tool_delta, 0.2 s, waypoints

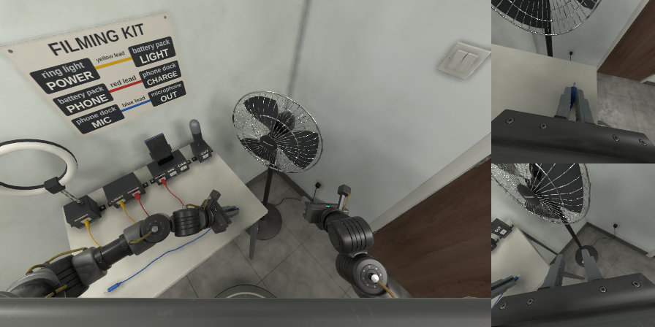R 218 601 308, -10 66 75, 99 15 1, 34. L -43 696 315, 62 64 46, 59 0 -81, 10. Base. Head 0 52. Camera 740, 0 79 61, 100 0 0

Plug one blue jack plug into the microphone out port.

R500501500501499501500 L560556553500500500490 B500500500
